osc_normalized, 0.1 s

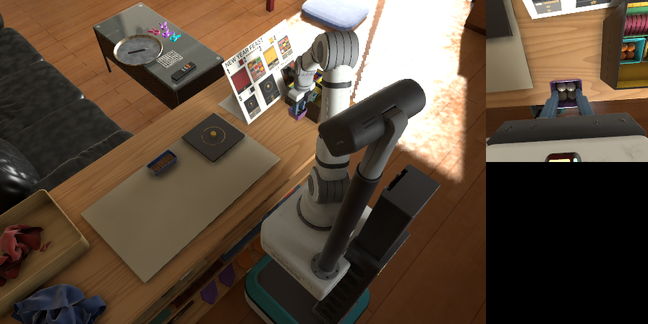R 406 -281 172, 1 0 -100, 2 -100 0, 34. Base. Camera -212 643 1308, 42 -41 -81, -70 -71 0

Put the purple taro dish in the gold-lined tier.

[0.009, -0.148, -0.006, 0.002, 0.009, -0.013, 0.31, 0.000, 0.000, 0.000]
